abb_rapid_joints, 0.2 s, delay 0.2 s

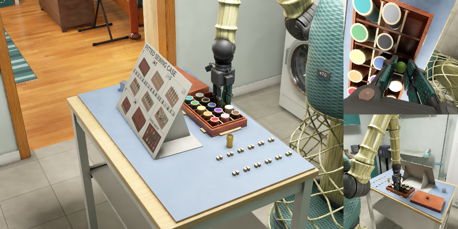R joints 153 9 0 140 -32 -15 125, 484 -251 67, 0 0 -100, -99 13 0, 26. Torso joints 606. Base. Camera 1631 1028 1032, -49 -70 -51, -81 59 -3
MoveAbsJ [152.9,9.1,-0.1,139.6,-32.5,-15.3,124.9], vmax, fine, tool0;
g_MoveTo 26.2;
Set_torso [605.8];
Set_base [0.0,0.0,0.0];

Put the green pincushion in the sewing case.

g_MoveTo 41.4;
